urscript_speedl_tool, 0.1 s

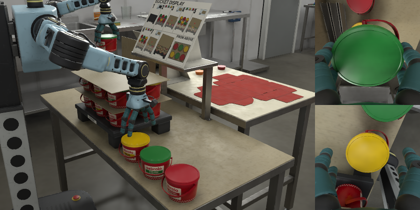R -76 536 1135, 0 100 0, -64 -1 -77, 112, tips 19 -66 131, 19 66 131, -19 66 131, -19 -66 131. L -282 336 1861, 0 100 0, -81 0 -59, 105, tips 20 61 132, 19 -61 132, -19 -61 132, -19 62 132. Base. Camera 675, 0 37 93, 100 1 0

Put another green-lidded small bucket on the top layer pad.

speedl(in_tool([0.000, 0.000, 0.000, 0.00, 0.00, 0.00]), a=5) # right
rq_move(0) # right
set_thumb([0.000, 0.000, 0.000]) # right
set_index([0.000, 0.000, 0.000]) # right
set_middle([0.000, 0.000, 0.000]) # right
set_ring([0.000, 0.000, 0.000]) # right
speedl(in_tool([0.247, 0.050, -0.029, -0.02, 0.02, 0.07]), a=5) # left
rq_move(50) # left
set_thumb([0.000, 0.000, 0.000]) # left
set_index([0.000, 0.000, 0.000]) # left
set_middle([0.000, 0.000, 0.000]) # left
set_ring([0.000, 0.000, 0.000]) # left
set_base([0.000, 0.000, 0.00])
